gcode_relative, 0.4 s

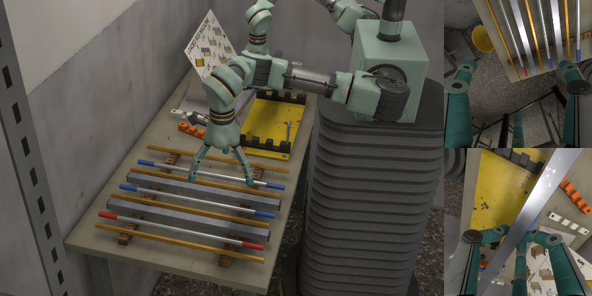R 416 -208 185, 0 0 -100, 95 -31 0, 15, tips 0 -25 146, 7 10 141, -4 9 143. L 465 436 281, 0 0 -100, 0 -100 0, 142, tips 0 82 147, 71 -41 147, -71 -41 147. Base. Camera 346 1504 1119, 9 -81 -58, -99 -11 0

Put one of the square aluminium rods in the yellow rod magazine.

T1 G91 G1 X-8.5 Y-20.2 Z-76.1 A0.2 B0.3 C5.4 S0.9
T2 G91 G1 X0.1 Y-0.7 Z0.2
